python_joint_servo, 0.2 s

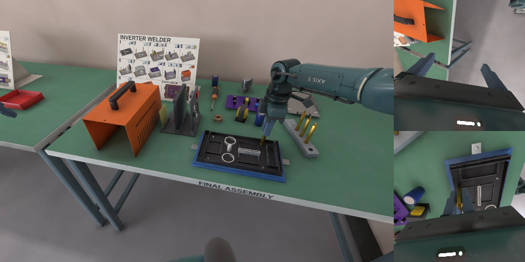R joints 96 18 -115 50 -70 77 122, 615 -181 883, 0 0 -100, -100 6 0, 13. L joints 128 105 -91 133 -84 100 -71, 308 407 1068, 42 -2 -91, -89 17 -42, 110. Torso joints 356. Base. Head 6 41. Camera 113 8 1292, 76 8 -65, 10 -99 0
right.servo_j([1.679, 0.309, -2.007, 0.874, -1.221, 1.336, 2.132])
right.gripper.move(0.013)
left.servo_j([2.234, 1.838, -1.595, 2.325, -1.466, 1.747, -1.244])
left.gripper.move(0.110)
torso.move(0.356)
base.move(0.000, 0.000, 0.000)
head.move(0.102, 0.709)

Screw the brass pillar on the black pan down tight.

right.servo_j([1.678, 0.305, -2.006, 0.870, -1.220, 1.337, 2.131])
right.gripper.move(0.028)
